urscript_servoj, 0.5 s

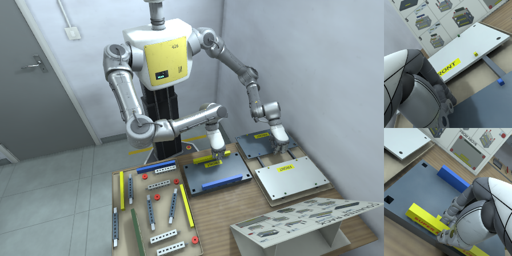R joints 69 22 -77 100 -143 95 -77, 528 47 69, -5 2 -100, 97 -22 -5, 8, tips 16 37 136, 23 61 136, 6 61 136, -11 43 72. L joints 15 48 -31 104 26 -46 30, 652 330 32, 20 -5 -98, -95 24 -21, 0, tips 22 -47 87, 19 -50 134, 7 -47 80, -11 -44 71. Torso joints 826. Base. Camera 1001 -354 871, -62 34 -71, 50 87 -2
servoj([1.2043, 0.3871, -1.3390, 1.7537, -2.4937, 1.6557, -1.3414]) # right
rq_move(236) # right
set_thumb([0.016, 0.037, 0.136]) # right
set_index([0.023, 0.061, 0.136]) # right
set_middle([0.006, 0.061, 0.136]) # right
set_ring([-0.011, 0.043, 0.072]) # right
servoj([0.2670, 0.8294, -0.5333, 1.8232, 0.4532, -0.8041, 0.5296]) # left
rq_move(255) # left
set_thumb([0.022, -0.047, 0.087]) # left
set_index([0.019, -0.050, 0.134]) # left
set_middle([0.007, -0.047, 0.080]) # left
set_ring([-0.011, -0.044, 0.071]) # left
set_torso([0.826])
set_base([0.000, 0.000, 0.0000])

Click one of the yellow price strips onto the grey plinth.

servoj([1.2020, 0.3851, -1.3500, 1.7455, -2.4987, 1.6441, -1.3529]) # right
rq_move(255) # right
set_thumb([0.024, 0.073, 0.121]) # right
set_index([0.021, 0.042, 0.128]) # right
set_middle([0.006, 0.050, 0.131]) # right
set_thumb([0.023, -0.047, 0.087]) # left
set_index([0.018, -0.051, 0.135]) # left
set_middle([0.006, -0.047, 0.081]) # left
set_base([0.000, 0.000, 0.0003])
